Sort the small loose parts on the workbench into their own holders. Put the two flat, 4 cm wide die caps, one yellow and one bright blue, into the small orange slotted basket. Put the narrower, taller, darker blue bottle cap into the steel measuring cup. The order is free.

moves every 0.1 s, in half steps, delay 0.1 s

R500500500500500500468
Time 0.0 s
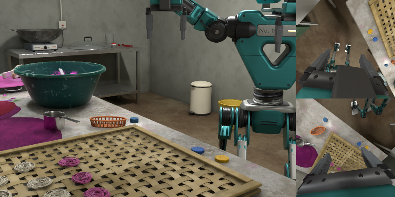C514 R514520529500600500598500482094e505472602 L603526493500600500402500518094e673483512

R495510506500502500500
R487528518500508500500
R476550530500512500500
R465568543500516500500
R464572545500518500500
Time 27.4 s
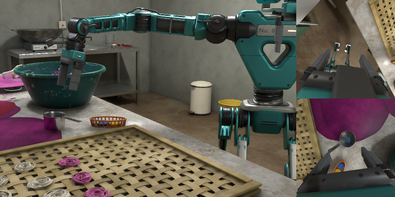C514 R428565556479597485441500581094e493508615 L603526493500600500402500518094e673483512

done
